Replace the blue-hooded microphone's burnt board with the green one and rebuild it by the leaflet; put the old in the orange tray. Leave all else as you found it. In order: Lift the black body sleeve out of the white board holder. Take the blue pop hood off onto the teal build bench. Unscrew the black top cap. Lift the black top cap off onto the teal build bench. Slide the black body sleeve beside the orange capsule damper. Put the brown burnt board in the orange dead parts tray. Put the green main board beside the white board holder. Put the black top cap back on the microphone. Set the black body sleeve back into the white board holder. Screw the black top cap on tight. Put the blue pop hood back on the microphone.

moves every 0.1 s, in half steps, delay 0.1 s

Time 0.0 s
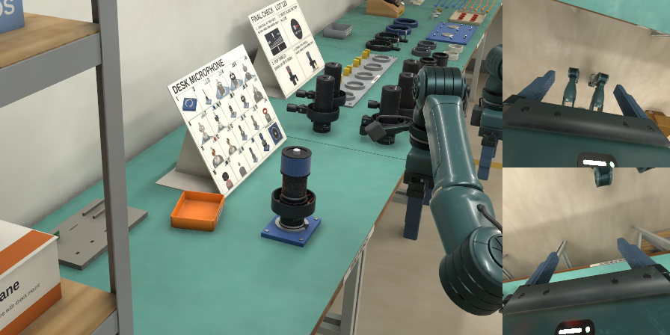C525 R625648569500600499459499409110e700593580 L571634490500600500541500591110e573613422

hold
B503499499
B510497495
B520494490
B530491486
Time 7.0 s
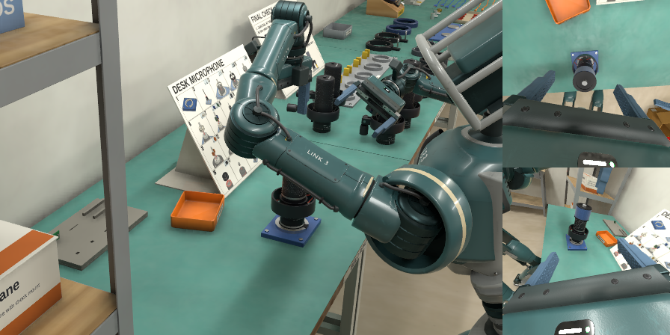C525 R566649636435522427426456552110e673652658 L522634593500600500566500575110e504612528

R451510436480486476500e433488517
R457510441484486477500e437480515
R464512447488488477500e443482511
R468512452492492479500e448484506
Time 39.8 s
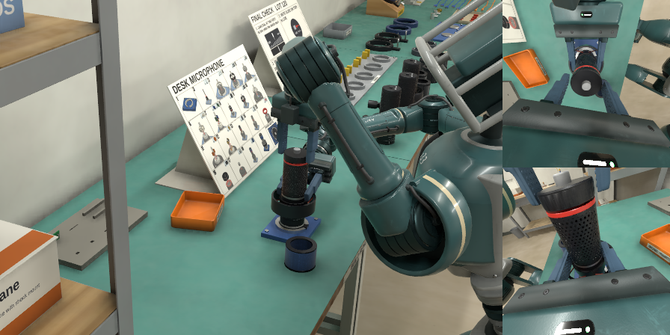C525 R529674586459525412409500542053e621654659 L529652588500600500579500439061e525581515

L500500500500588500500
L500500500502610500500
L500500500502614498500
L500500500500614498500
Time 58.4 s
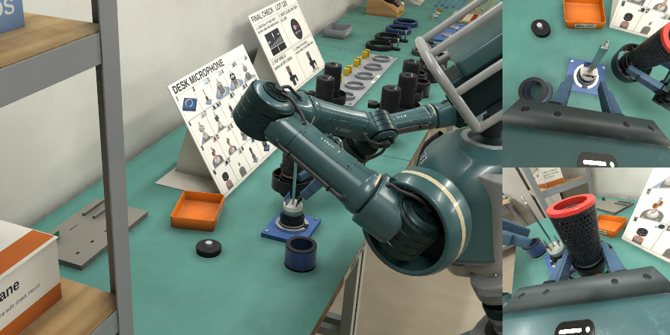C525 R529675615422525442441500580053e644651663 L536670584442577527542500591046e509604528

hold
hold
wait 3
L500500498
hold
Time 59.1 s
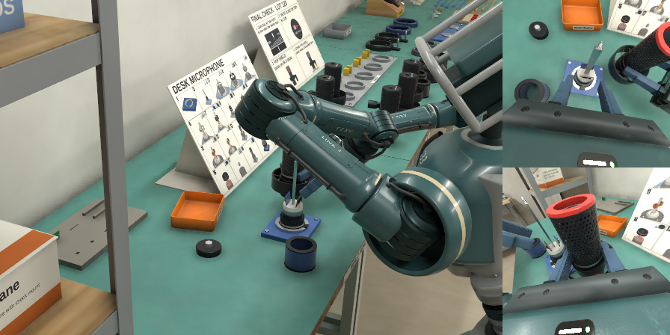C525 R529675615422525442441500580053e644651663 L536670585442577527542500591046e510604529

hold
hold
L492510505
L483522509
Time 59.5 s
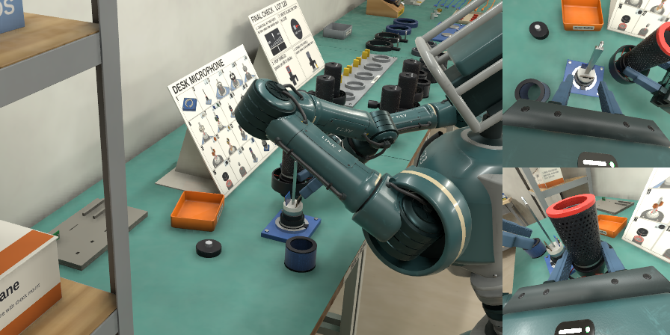C525 R529675615422525442441500580053e644651663 L536670585442577527542500591046e510604529

R500500500 L477530512
L477530510
L483524509
L487518507
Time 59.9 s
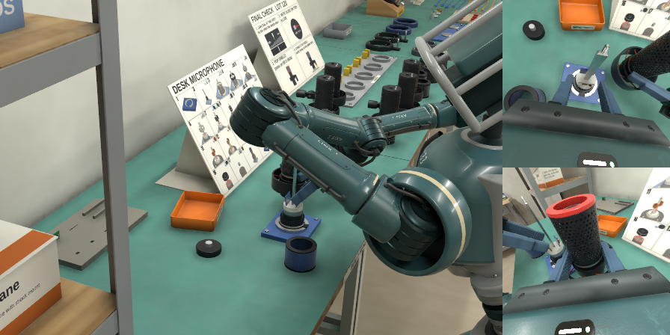C525 R529675615422525442441500580053e644651663 L531676587442577527542500591046e508608529

L492510503
hold
hold
L500500500502500500460
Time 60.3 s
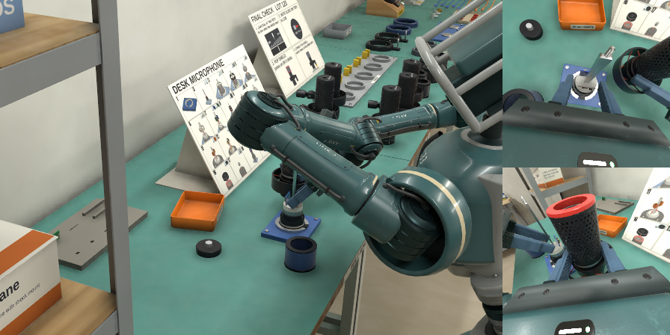C525 R529675615422525442441500580053e644651663 L530678588442577527542500591046e507609529

L500500500502500500460
L500500500500500500460
hold
hold
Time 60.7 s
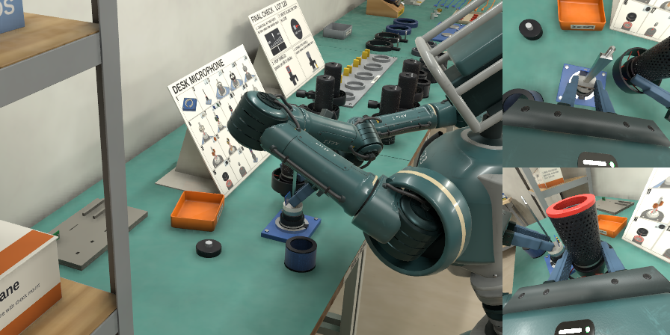C525 R529675615422525442441500580053e644651663 L530678588442577527542500591029e507609529

hold
L500498500
L502492500
L504486500
L508480497
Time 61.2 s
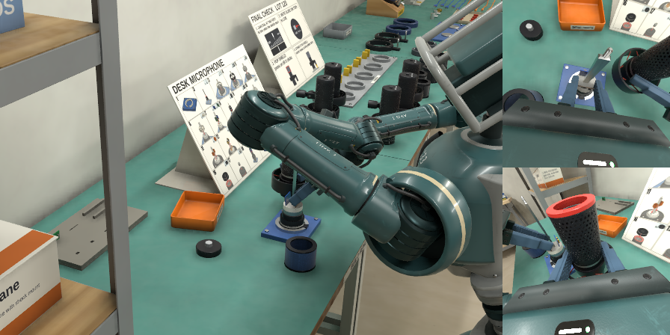C525 R529675615422525442441500580053e644651663 L530677588442577527542500591029e507609529

L511476493
L517476491
L517480491
L512488495
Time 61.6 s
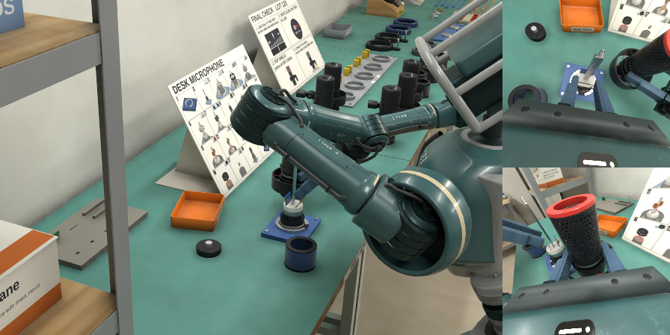C525 R529675615422525442441500580053e644651663 L533672586442577527542500591029e508606528

hold
hold
hold
L499498484498500496500
L499496466495500488500
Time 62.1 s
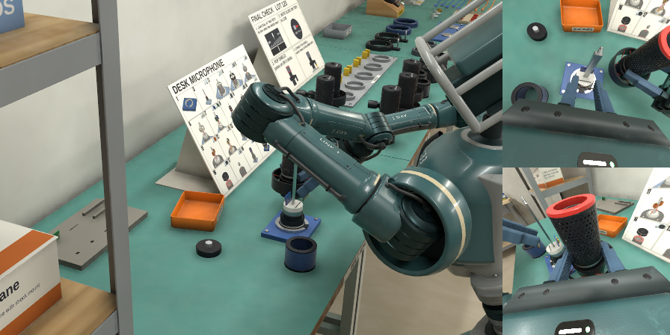C525 R529675615422525442441500580053e644651663 L534671586442577527542500591029e509605529

L495494440490500479500
L490492421488500471500
L475492420488502471500e468522378
L459494435488502477500
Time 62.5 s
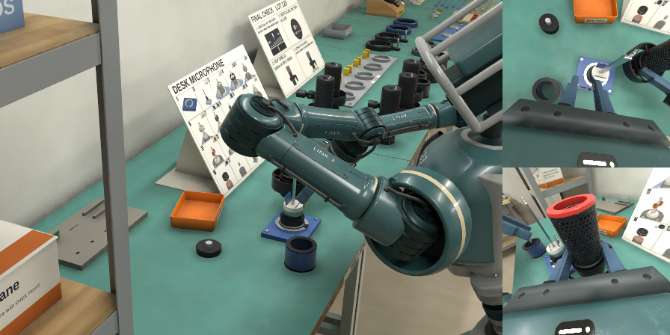C525 R529675615422525442441500580053e644651663 L533670574453586523542499591029e503608514

L435500467
L413506495498500498500
L401510516500502506500
L398512530503502510500
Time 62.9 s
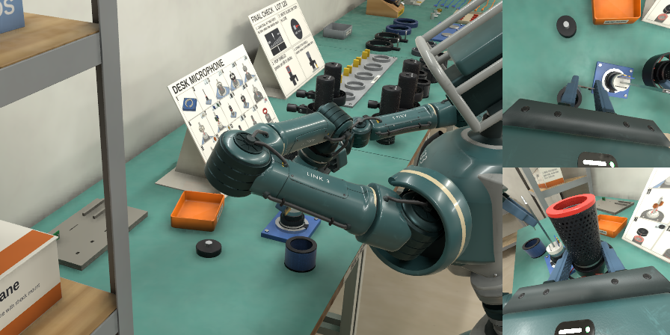C525 R529675615422525442441500580053e644651663 L520670566463591519544499590029e498615494

L401516544505502510500
L406516554505500508500e493516515
L411518563505500508500e495508535
L420520573e494508551
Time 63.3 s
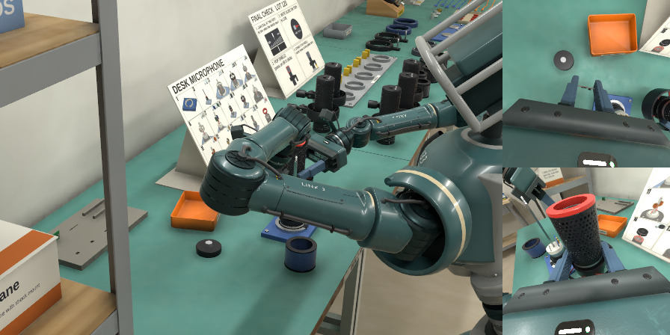C525 R529675615422525442441500580053e644651663 L498673574459589521544500590029e497621492

L426522580500500502500e495510565
L432522582500498500500e498512572
L440522579
L450522570502498502500
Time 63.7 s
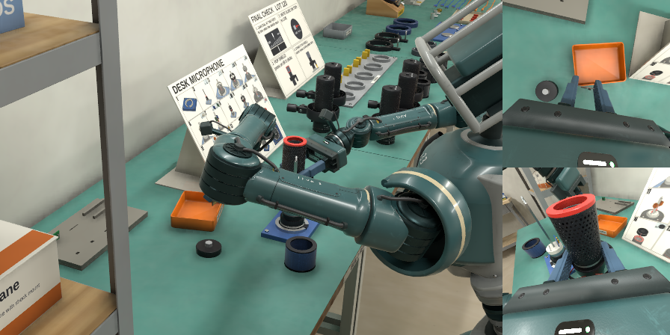C525 R529675615422525442441500580053e644651663 L482678590457588520544500590029e496623505

L462520553
L475516536502498502500
L489508519
hold
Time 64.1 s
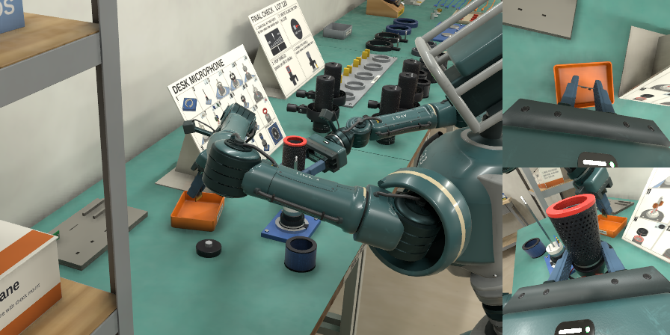C525 R529675615422525442441500580053e644651663 L473682601457588520542500591029e496626515

L502500502500500500500
hold
hold
hold
L500512500
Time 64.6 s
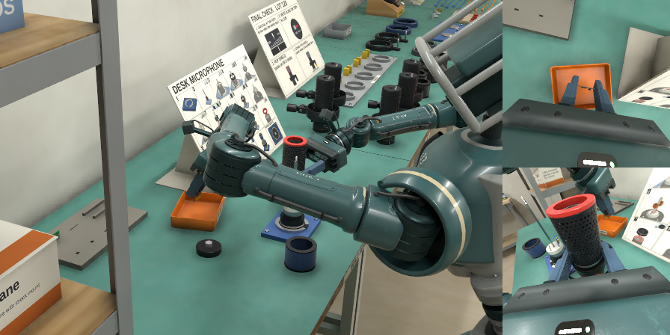C525 R529675615422525442441500580053e644651663 L473682602456588520542500591029e496626516

L502526498
L502536496
L502538496
L502532498
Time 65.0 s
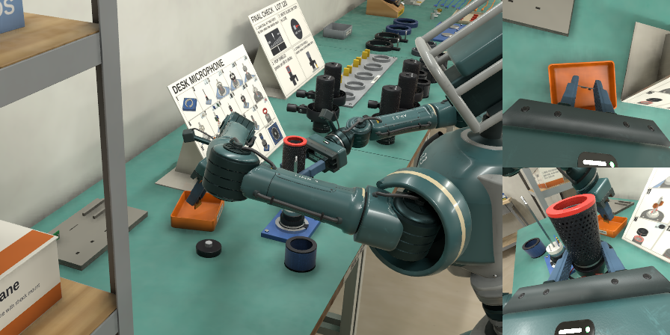C525 R529675615422525442441500580053e644651663 L473688602456588520542500591029e496628516

L502524498
L500512500
L500504500500500500515
hold
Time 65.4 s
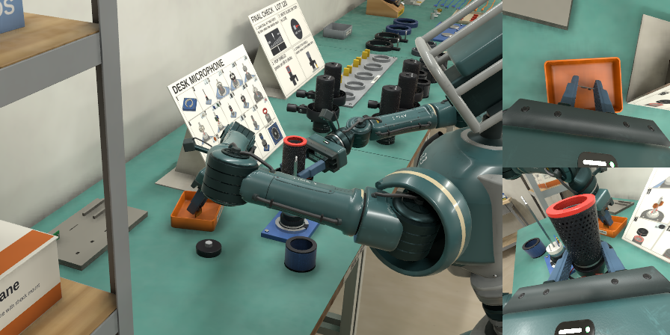C525 R529675615422525442441500580053e644651663 L473692601456588520542500591029e496631516

hold
hold
hold
hold
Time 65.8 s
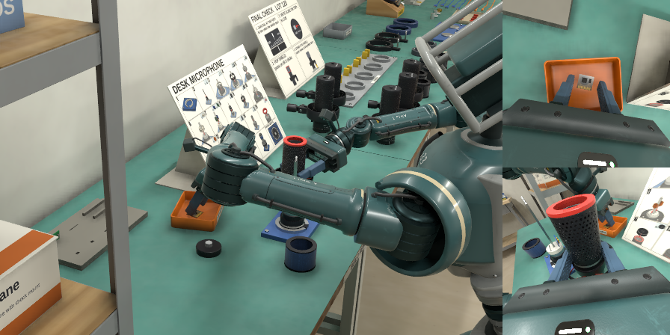C525 R529675615422525442441500580053e644651663 L474692601456588520542500591044e496631516

hold
hold
L502484500
L504468498
L507446493
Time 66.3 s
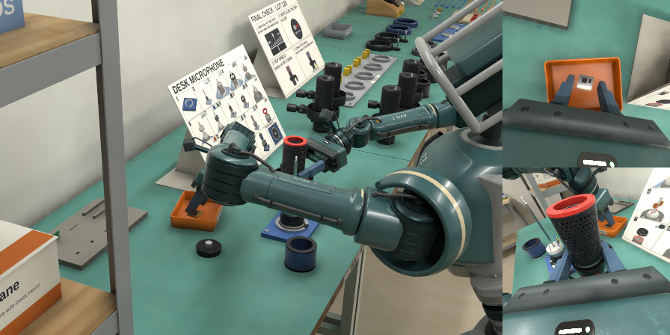C525 R529675615422525442441500580053e644651663 L474690601456588520542500591044e496629516

L503434490
L487440483500500502500
L464460473500500504500
L439480461502500504500
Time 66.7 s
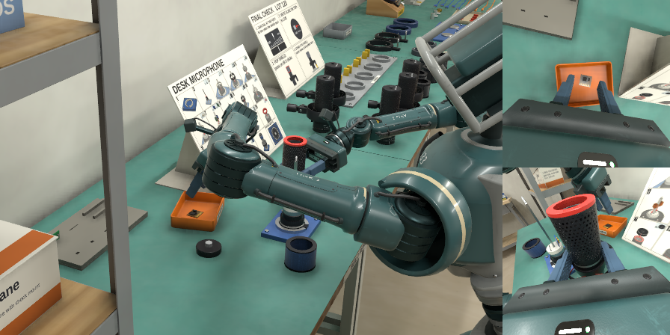C525 R529675615422525442441500580053e644651663 L473678598456587521542500591044e496625511

L420490454504500506500e494502454
L412496449505500508500e496502450
L407496447503500508500e496508456
L407498447503500508500
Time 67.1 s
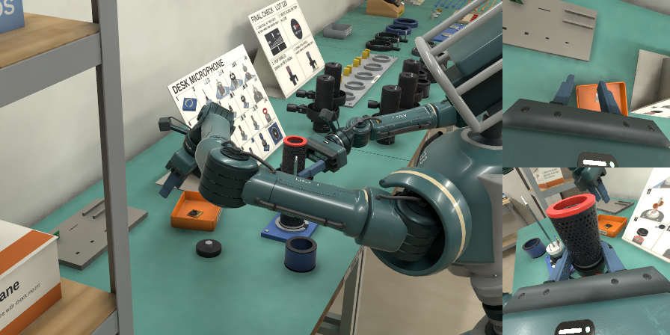C525 R529675615422525442441500580053e644651663 L458676590452585523542500591044e495625503

L408498449503500508500
L410496449503500508500
L409496447503500508500
L407496447505500508500
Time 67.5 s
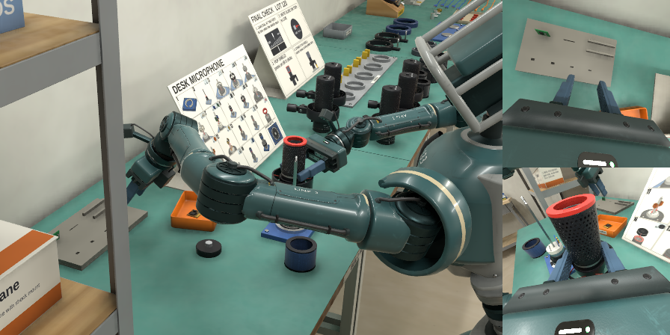C525 R529675615422525442441500580053e644651663 L438675579448582524542500591044e494628496

L408496449505500508500
L410496449503500508500
L416500451502500506500
L433512461502498506500
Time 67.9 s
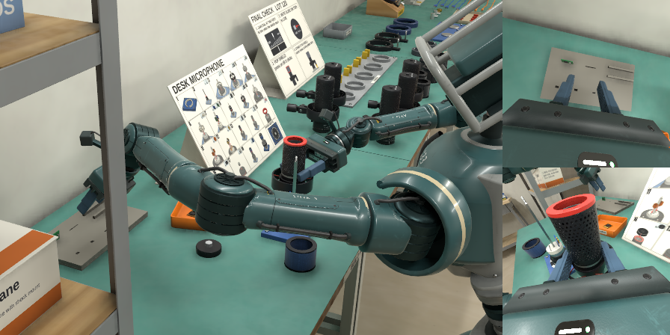C525 R529675615422525442441500580053e644651663 L418675568444579526543500590044e494632493

L454526474
L475532488502500502500
L490530495
L498520498500500502500
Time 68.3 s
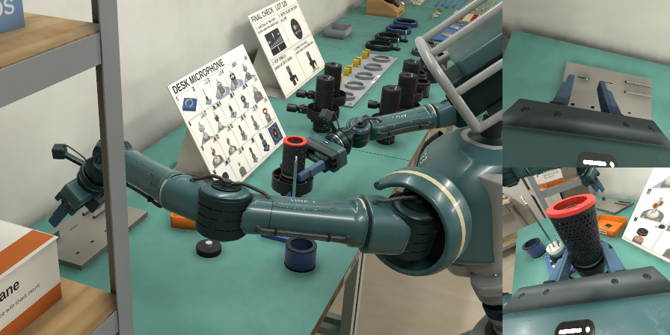C525 R529675615422525442441500580053e644651663 L407679562442577527542500591044e493635495

hold
hold
hold
hold
L496508502
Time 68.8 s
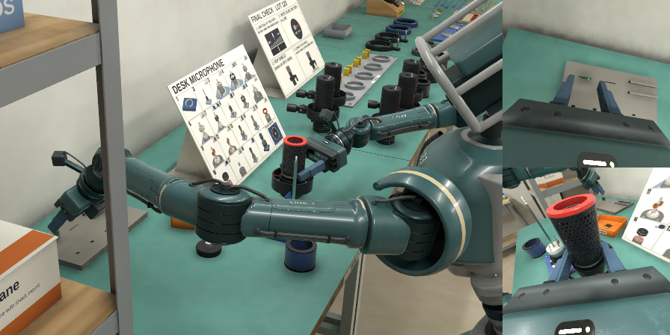C525 R529675615422525442441500580053e644651663 L407682562441576527542500591044e493637494

L490518505
L485528507
L481530510
L483526507
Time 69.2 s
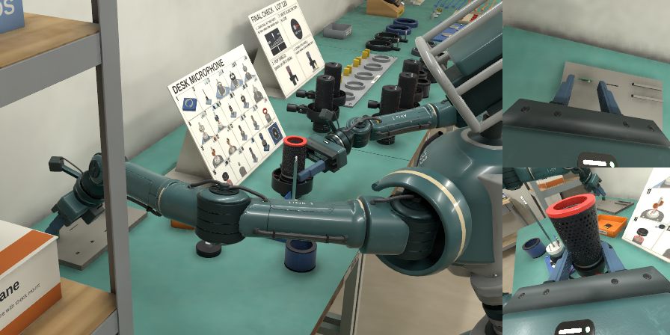C525 R529675615422525442441500580053e644651663 L405686563441576527542500591044e493638497

L487522507
L488518505
L490514505
L494506502
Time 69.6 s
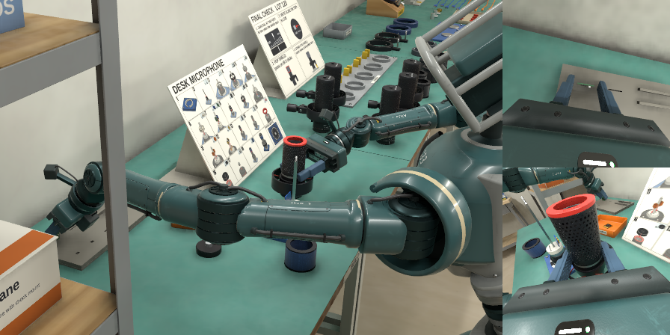C525 R529675615422525442441500580053e644651663 L402690564442576527542500591044e493641503

hold
hold
L500500500500500500460
L500500498500500500460
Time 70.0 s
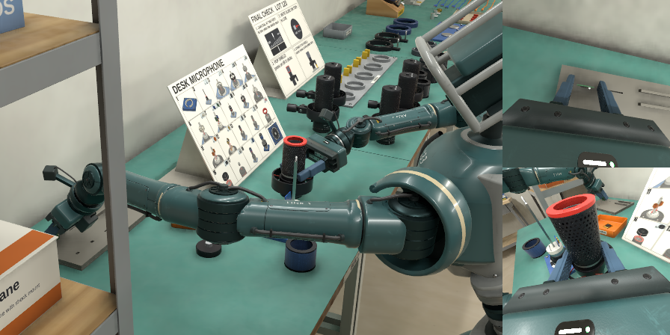C525 R529675615422525442441500580053e644651663 L401691564441576527542500591043e493642504

L500500500500500500461
hold
L500498500
L500492500
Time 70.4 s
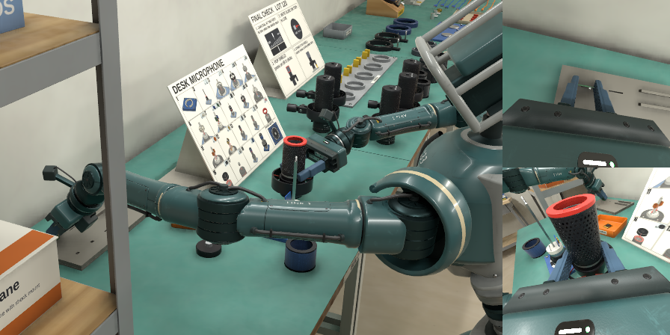C525 R529675615422525442441500580053e644651663 L401691564441576527542500591029e493642504

L500484500
L500476500
L500472498
L500470500
